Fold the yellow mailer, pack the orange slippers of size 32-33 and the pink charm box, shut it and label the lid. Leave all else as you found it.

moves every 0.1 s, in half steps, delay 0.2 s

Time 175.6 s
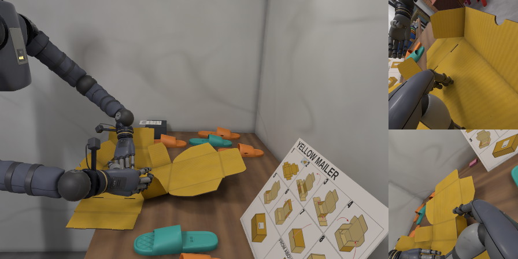C515 R459590474492514599598519505096t515488623i521601626m504606625r488607621l472605602e358571431 L440623534516599498498502600096t515512623i521398625m504394625r487394621l472397603e383553613

R515504503 Lm500499500
hold
hold
Li502509502
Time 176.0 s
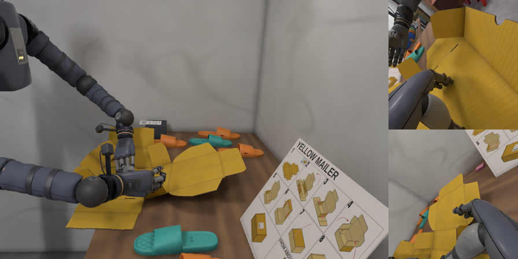C515 R465591476491512599599513507096t515488623i521601626m504606625r488607621l472605602e368572436 L440623534516599498498502600096t515512623i521398625m504393625r487394621l472397603e383553613

hold
Rt500497499i500509497m500502499 Lm500501500
Rt499489495i500517492m500508495r500505498l500502499
Rt499482490i500521487m500516489r500509495l499507495
Rt500481486i500519486m500517487r500518488l498515488 Li501510502
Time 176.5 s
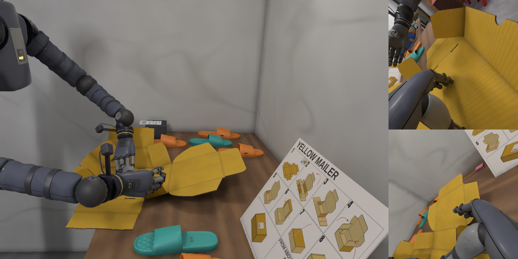C515 R465591476491512599599513507096t515486622i521606624m504608625r488607621l472605602e368572435 L440623534516599498498502600096t515512623i521398625m504393625r487394621l472397603e383553613

Rt499487489i500513488m500511491r500518486l498516485
Rt501493493m500509493l499511489
Ri500503497r500506494 Li501511502
Rr500503498l499504496
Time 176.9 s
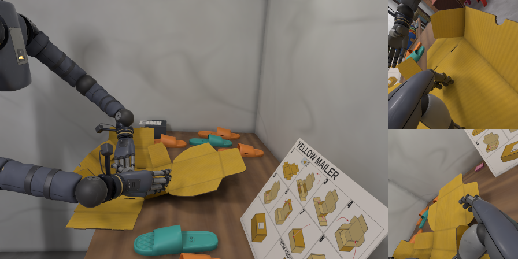C515 R465591476491512599599514507096t514465608i521628609m504626611r488627608l470619590e368572435 L440623534516599498498502600096t515512623i521398625m504394625r487394621l472397603e383553613

Rl499504496
Rl499504495 Li501512503
hold
hold
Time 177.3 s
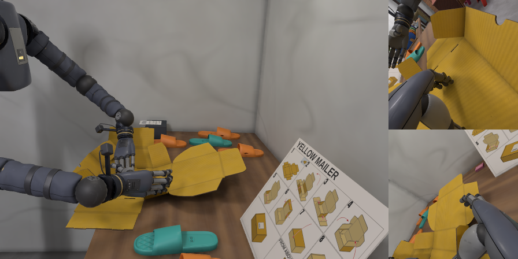C515 R465591476491512599599514507096t515464607i521630607m504630608r488631604l470623586e368572435 L440623534516599498498502600096t515512623i521398625m504394625r487394621l472397603e383553613

Lt501496500i501510502
hold
hold
Lt502495501
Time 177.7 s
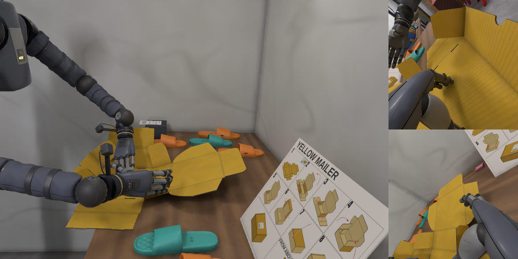C515 R465591476491512599599514507096t515464607i521630607m504630608r488631604l470624584e368572435 L440623534516599498498502600096t515512622i521399625m504394625r487394621l472397603e383553613

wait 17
R503502505t500501500i500499501m500499501r500498501l500499502 Lt501496501
R501504527t500508507i500490508m500491508r500490508l502492509
R501506552498502501500t500512509i500488510m500488510r500488510l502490510
R500508568499504503500t500510508i500492507m500489508r500490508l502496504 Li501510502
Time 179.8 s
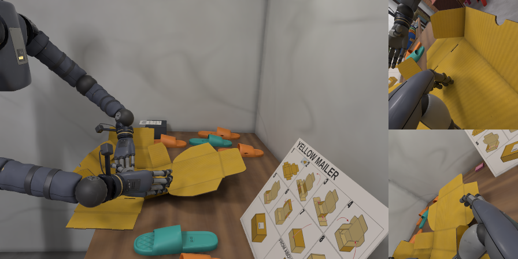C515 R465591477492512599599513507096t515464607i521629608m504629609r488630605l470623585e368573436 L440623534516599498498502600096t515512622i521399625m504394625r487394621l472397603e383553613

R496510573499504503500t500507505i500495504l501497503
R481510558498504501500t500503502i500495502m500498500
R464508538t500494496i500498501m500500501 Li501511502
R449498519t500497498
